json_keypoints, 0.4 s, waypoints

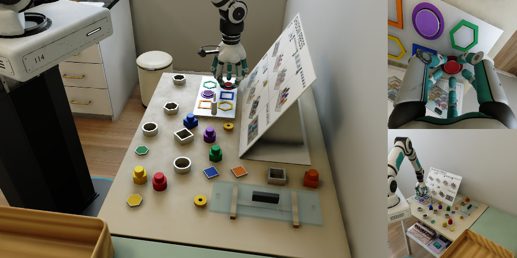R 429 468 813, 0 0 -100, 23 97 0, 45, tips 0 -31 146, 28 -9 146, 17 24 146, -18 24 146, -29 -9 146. Base. Camera 834 -488 1418, -39 68 -62, 87 49 -1
{"arm": {"points": [429.2, 468.1, 933.0, 421.9, 436.3, 813.1, 436.8, 499.1, 812.9], "thumb": [0.0, -30.8, 146.4], "index": [28.4, -9.5, 146.5], "middle": [17.5, 24.2, 146.3], "ring": [-17.7, 24.4, 146.2], "little": [-28.9, -9.4, 146.4]}, "base": [0.0, 0.0, 0.000]}

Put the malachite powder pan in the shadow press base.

{"arm": {"points": [426.1, 452.0, 969.4, 418.5, 418.8, 849.4, 434.1, 484.6, 849.3], "thumb": [0.0, -31.8, 146.5], "index": [30.3, -9.1, 146.9], "middle": [18.9, 26.3, 146.6], "ring": [-19.1, 26.6, 146.7], "little": [-30.0, -9.7, 147.0]}, "base": [-0.2, 0.2, 0.000]}
